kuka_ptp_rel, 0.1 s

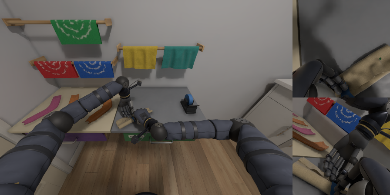R joints 68 28 -95 116 -2 -58 82, 518 63 838, 45 29 -85, 71 46 53, 0, tips 14 38 124, 18 49 125, 6 44 68, -10 41 61, -21 40 55. L joints 71 23 -67 76 74 -101 81, 552 86 836, -56 -36 -75, -63 -40 66, 8, tips 15 -35 124, 21 -58 126, 4 -58 125, -12 -59 122, -28 -61 109. Torso joints 595. Base. Head 0 39. Camera 136 0 1318, 78 0 -63, 0 -100 0

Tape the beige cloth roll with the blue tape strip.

R: PTP_REL {A1 0.23, A2 -0.07, A3 -0.78, A4 -0.18, A5 -0.55, A6 0.08, A7 0.82}
R: SET_thumb({thumb_x 0.9, thumb_y 6.5, thumb_z -2.4})
R: SET_index({index_x 1.0, index_y -7.0, index_z -3.0})
R: SET_ring({ring_x 0.1, ring_y 0.4, ring_z -1.0})
L: GRIP(8.3)
